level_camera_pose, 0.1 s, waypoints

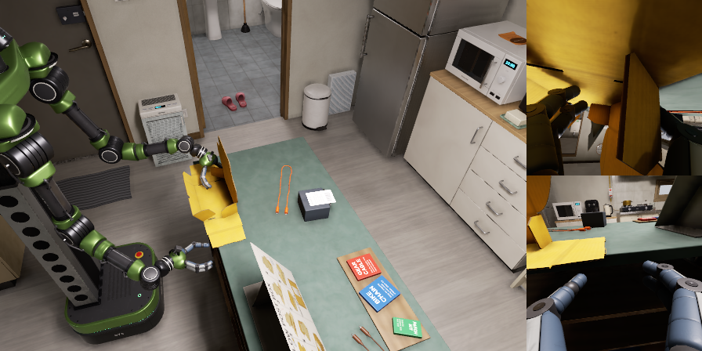R -251 1240 832, 96 14 24, 24 -3 -97, 79, tips 0 -48 146, 12 47 147, -12 48 147. L -239 1201 1215, 39 63 -67, 86 2 51, 83, tips 0 50 145, 12 -54 145, -12 -45 147. Base. Camera 2064, -1 69 72, 100 2 0
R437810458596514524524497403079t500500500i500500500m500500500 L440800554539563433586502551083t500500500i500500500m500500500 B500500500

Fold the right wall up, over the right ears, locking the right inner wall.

R444805461594520528526514404079 L440804554540564434586499551068t500496501i500510502m500499500
